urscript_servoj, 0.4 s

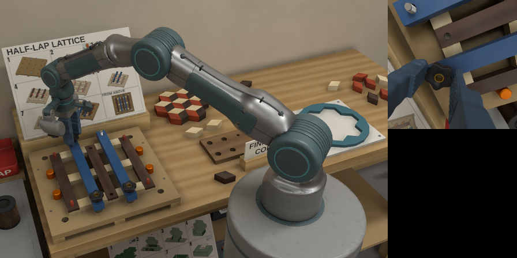R joints -37 64 56 0 59 -15, 610 443 96, 0 0 -100, -79 61 0, 38. Torso joints 298. Base. Camera -655 604 1077, 72 -34 -60, -41 -91 2
servoj([-0.6533, 1.1216, 0.9845, -0.0035, 1.0320, -0.2609])
rq_move(147)
set_torso([0.298])
set_base([0.000, 0.000, 0.0000])

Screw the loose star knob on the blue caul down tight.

servoj([-0.6489, 1.1776, 0.8659, -0.0049, 1.0903, 0.6759])
rq_move(167)
set_base([0.000, 0.000, 0.0002])
